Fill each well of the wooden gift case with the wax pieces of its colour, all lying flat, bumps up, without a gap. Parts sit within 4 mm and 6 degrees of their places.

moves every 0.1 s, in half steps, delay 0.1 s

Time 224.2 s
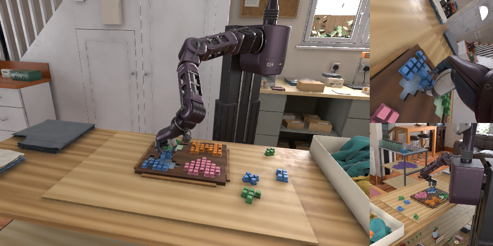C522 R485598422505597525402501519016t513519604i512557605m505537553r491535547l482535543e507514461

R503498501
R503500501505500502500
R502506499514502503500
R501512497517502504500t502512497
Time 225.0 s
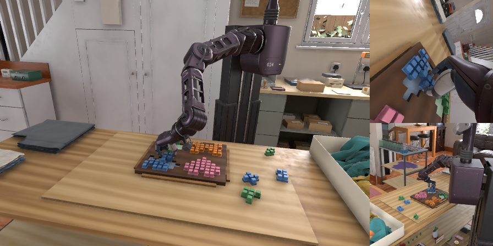C522 R485601422504594533402497520016t512518604i512557605m505537553r491536547l482535543e512518457

R501512502
R503510501
R503508503
hold
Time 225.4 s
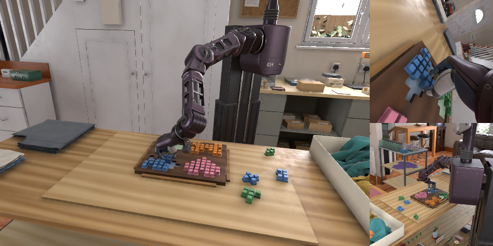C522 R485604422504594533402497520016t512519604i512557605m505537553r491536547l482535543e513520456

hold
R503498501500502500500
hold
hold
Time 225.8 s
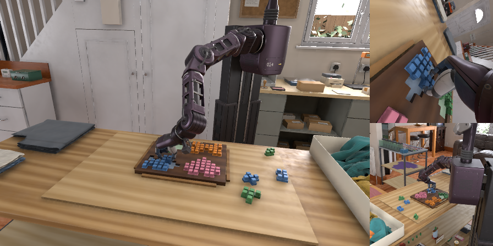C522 R485604422504594533402497520016t512519604i512557605m505537553r491536547l482535543e514520456

Rt501509499i502491498
R503496501t500503500i500497500
Rt500499500i500501500
R503496501t500497500i500503500
R501490502t500495500i500504500
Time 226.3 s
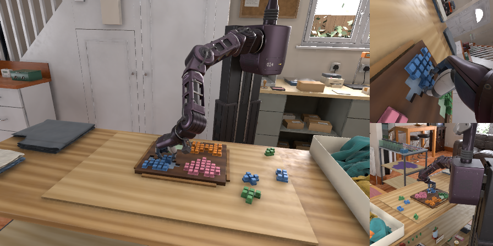C522 R485604422504594533402497520017t512518604i512559606m505537553r491536547l482535543e514520456

R501480504t500484500i500517499m500499504r500500501l500498502
R501468504t501488500i500515499m500499506r500498505l500499502
R505460502500496500500i501510500m500499507r500499504l500498505e485466506
R519466505499482496500m500500505l500500503e476458516
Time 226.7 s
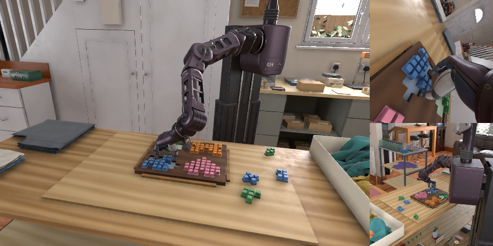C522 R485601422504594533402497521035t512506604i512572605m505536556r491535549l482534544e512518457

R541480512495464493500m500501503r500499503
R565488522494442490500m500501502l501500501
R583488525494424485500r500499503l501500501
R599486527495410483500l500500501
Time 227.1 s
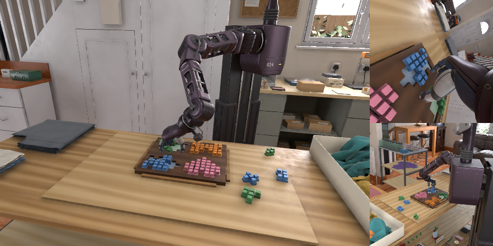C522 R491596424500595531400501499039t513504604i513575606m505537561r491534553l481534547e505511463

R609486530498402479500l500500501
R613484530501396480500r500500501l500500501
R613486530503396481500
R613488530504396483500
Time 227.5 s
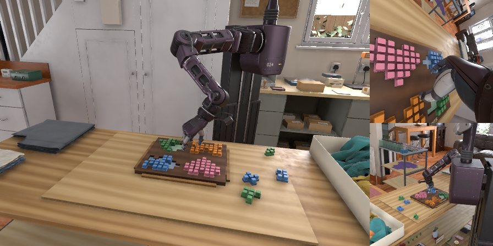C522 R511593429493596527421511440039t513504604i513574606m505537562r491533555l482533549e498507473

R614492532505394485500l500500501
R611494531504396488500
R612496533504394488500
R611498531502394488500
